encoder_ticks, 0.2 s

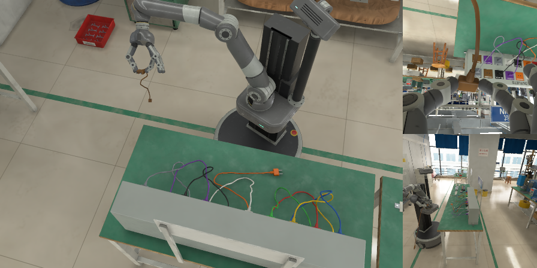R joints 86 27 30 60 -99 -121 44, 459 -419 1139, 65 45 -62, -57 82 1, 31, tips 0 -30 176, 30 93 177, 0 24 178, -30 92 177. Torso joints 514. Base. Camera 1091 554 2471, -35 -35 -87, -64 77 -5
3023,2354,2387,2730,918,673,2546,31,0,-30,176,30,93,177,0,24,178,-30,92,177,514,0,0,2048

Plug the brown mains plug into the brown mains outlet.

3025,2352,2386,2740,914,681,2535,16,0,-12,170,30,94,176,0,-3,167,-30,94,176,529,0,0,2048
